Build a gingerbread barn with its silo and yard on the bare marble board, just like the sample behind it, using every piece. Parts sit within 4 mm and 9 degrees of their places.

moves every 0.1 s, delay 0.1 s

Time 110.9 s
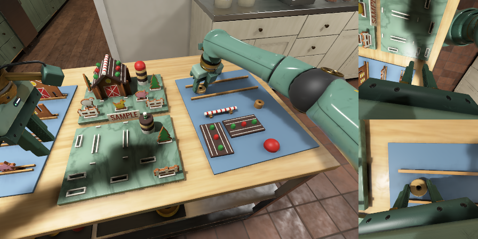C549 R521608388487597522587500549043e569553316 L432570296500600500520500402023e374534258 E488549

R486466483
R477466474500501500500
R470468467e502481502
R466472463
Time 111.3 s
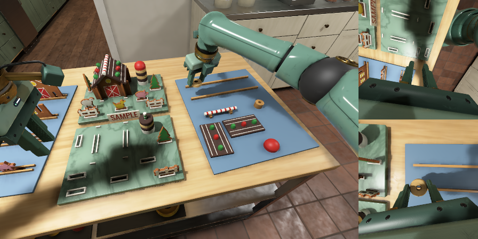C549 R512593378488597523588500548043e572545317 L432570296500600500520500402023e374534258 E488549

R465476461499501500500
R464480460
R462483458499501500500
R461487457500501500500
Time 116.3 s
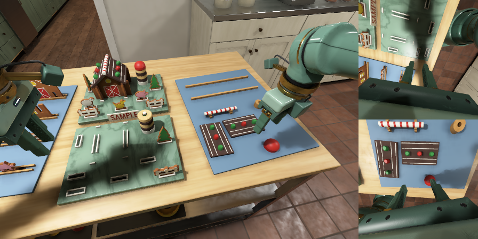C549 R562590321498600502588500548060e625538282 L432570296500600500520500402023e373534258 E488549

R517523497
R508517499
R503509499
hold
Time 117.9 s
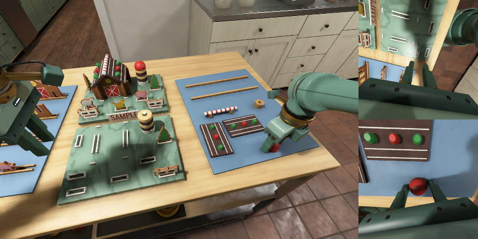C549 R571611319500600499587500548053e628543276 L432570296500600500520500402023e374534258 E488549

hold
R500499499500500500496
R500500499
R500500499500500500496
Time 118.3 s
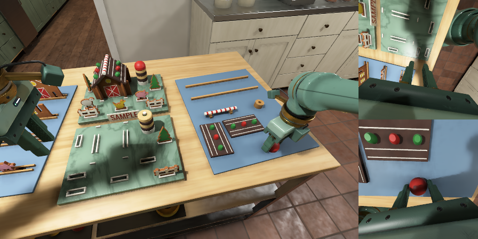C549 R571611319500600499587500548046e628543277 L432570296500600500520500402023e374534258 E488549

hold
R500500500500500500496
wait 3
R499491500
R496482500
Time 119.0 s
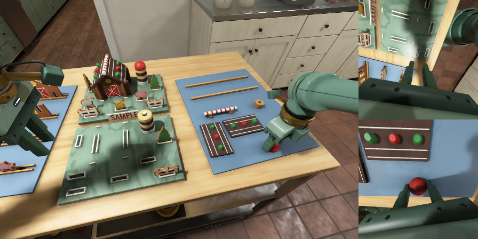C549 R571611319500600499587500548043e628543277 L432570296500600500520500402023e374534258 E488549

R486472502
R474467504
R462466506
R454468507500501500500
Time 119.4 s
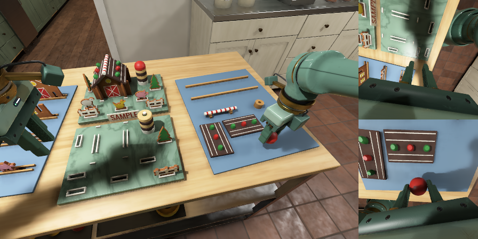C549 R563598321500600499588500548043e626541281 L432570296500600500520500402023e374534258 E488549

R449471507
R446474508e460483541
R445478508
R444481508500501501500
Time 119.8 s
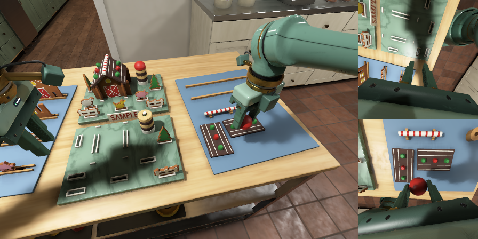C549 R541586325501600499588500548043e611536298 L432570296500600500520500402023e374534258 E488549

R444484508
R443485508
R443487508501501501500
R442489509
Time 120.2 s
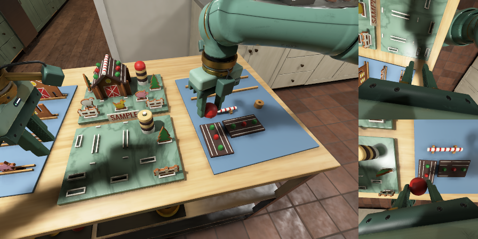C549 R516580328501600499588500547043e590529312 L432570296500600500520500402023e374534258 E488549

R442492509
R442496509501501501500e445499508
R443501509e443506505
R447507509
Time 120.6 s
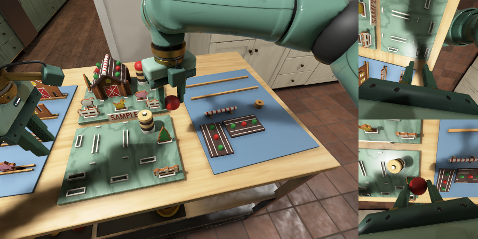C549 R491577332501600499589500545043e565525318 L432570296500600500520500402023e374534258 E488549

R457514507
R470519505
R484519504
R494516502501500501500
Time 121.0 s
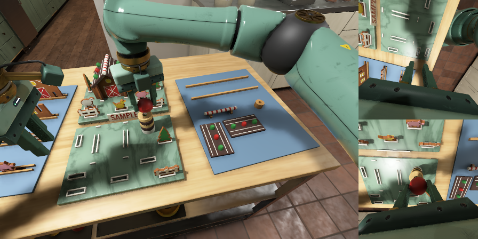C549 R474583335501600499589500545043e545530317 L432570296500600500520500402023e374533258 E488549

R499510501
R501503500
hold
hold
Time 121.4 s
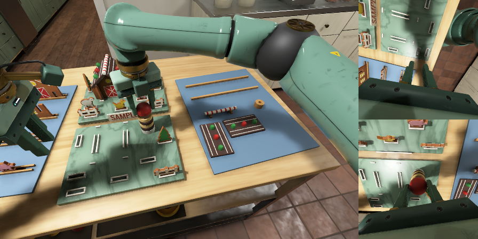C549 R474586335500600500589500545043e544533317 L432570296500600500520500402023e374534258 E488549

hold
hold
hold
R501500500
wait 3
R500500499
R500502499500500499500
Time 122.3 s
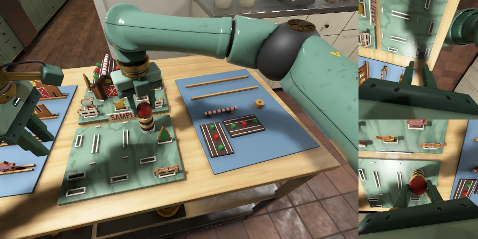C549 R474587335500600500589500545043e544533317 L432570296500600500520500402023e374534258 E488549

R500504499
R500504500
R500504500
R500504499
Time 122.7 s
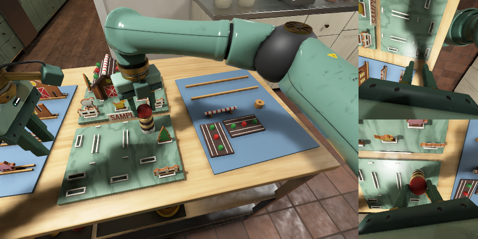C549 R474588335501600500589499545043e544534317 L432570296500600500520500402023e374534258 E488549

R500503499
R500503499
R501503499
hold
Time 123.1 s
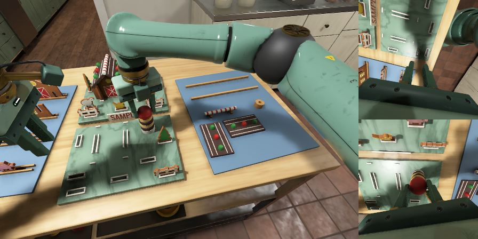C549 R474590335501600500589499545043e544535317 L432570296500600500520500402023e374534258 E488549

hold
R500500500
hold
hold
R500500500500500500512 L491501499
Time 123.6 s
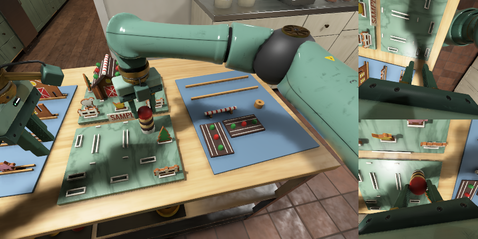C549 R474590335501600500589499545043e544535317 L432570296500600500520500402023e374534258 E488549

R500499500 L480503498500500500540
R500494499 L465506497500501500540
R500486499 L454508496500502500538
R500476499 L447511495500502500500
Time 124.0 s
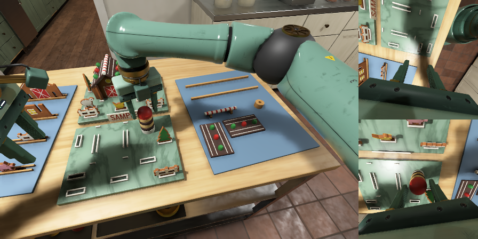C549 R474589335501600500589499545055e544534317 L423571295500600500519500402062e370536251 E488549

R500469500 L443515495500502500500
R500469500 L442518495500502501500
R500473499500500500500 L445520495500502501500
R500479499 L454522496
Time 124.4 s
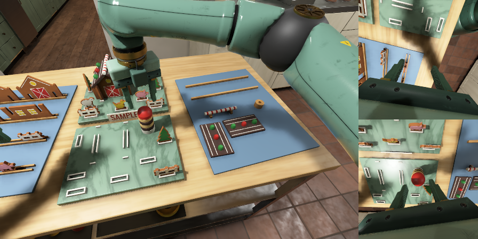C549 R474578335501600500589499545055e543527317 L399578294501600500516500401070e364540233 E488549

R501485500 L464523496500501501500
R500492500 L478520498
L490515499
L498508500
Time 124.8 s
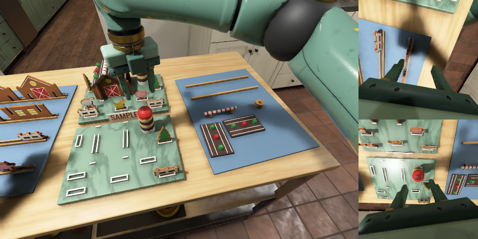C549 R474571335500600500589500545055e543523316 L383587292500600499515499401070e362542224 E488549

R501500499 L500502500
R501500499
hold
R500500500500500501500 L500500501500500500460
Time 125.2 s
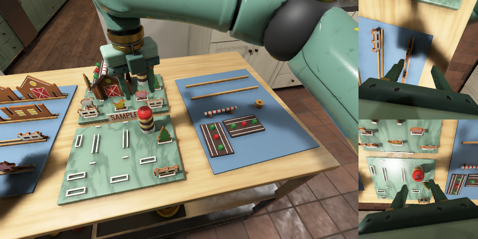C549 R474571335501600500589500545055e543523316 L382589292500600500515500401070e362543223 E488549

L499502508
L498506516
L497512519501500500500
L497517517
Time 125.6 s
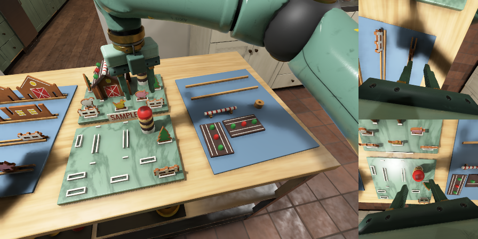C549 R474571335500600500589500545055e543523316 L382591296500600499515499401030e363544227 E488549

L499520510
R501499499 L500522504
L500520500
L500515499
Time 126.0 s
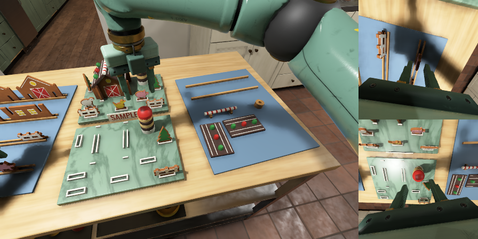C549 R474571335500600500589500545055e544523316 L381600301500600500515500401030e364548231 E488549

L500508499
hold
hold
L501499500500501500477
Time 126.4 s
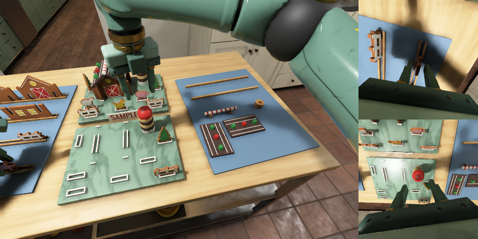C549 R474571335500600500589500545055e544523316 L381604301500600500515500401030e364549230 E488549

hold
hold
L500499499500500500497
hold
